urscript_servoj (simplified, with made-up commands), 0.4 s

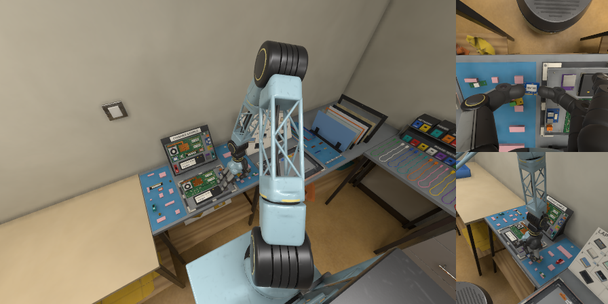R joints 29 45 14 122 -32 21 -78, 540 -160 41, -9 0 -100, 2 100 0, 22, tips 0 -25 158, 30 116 164, 0 21 160, -30 115 165. Torso joints 563. Base. Camera 12 167 935, 62 -30 -72, -44 -90 0
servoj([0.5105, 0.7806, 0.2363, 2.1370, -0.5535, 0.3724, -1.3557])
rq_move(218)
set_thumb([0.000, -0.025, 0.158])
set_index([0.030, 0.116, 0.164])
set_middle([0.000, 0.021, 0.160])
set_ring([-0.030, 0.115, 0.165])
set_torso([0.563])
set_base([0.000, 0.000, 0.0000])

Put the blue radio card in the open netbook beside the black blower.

servoj([0.3358, 0.7785, 0.2361, 2.1458, -0.5294, 0.3628, -1.2275])
rq_move(243)
set_thumb([0.000, -0.023, 0.158])
set_index([0.030, 0.115, 0.164])
set_middle([0.000, 0.019, 0.160])
set_base([0.000, 0.000, -0.0002])
